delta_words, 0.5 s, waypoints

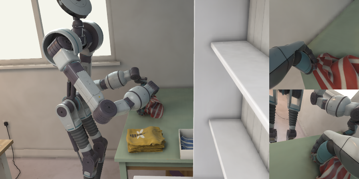R -14 886 1862, -2 100 -1, -55 0 84, 3, tips 22 47 151, 29 68 153, 6 74 153. L 17 887 2248, -2 100 1, -40 0 -91, 2, tips 22 -49 151, 30 -70 152, 6 -73 153. Base. Camera 1685, -2 35 94, 100 7 0

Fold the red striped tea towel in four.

R down 4 near 1 tipleft 1 open 5t500498501i500501500m500500500 L down 3 tipaway 0 open 1t500499501i500502501m500503501 B499500500
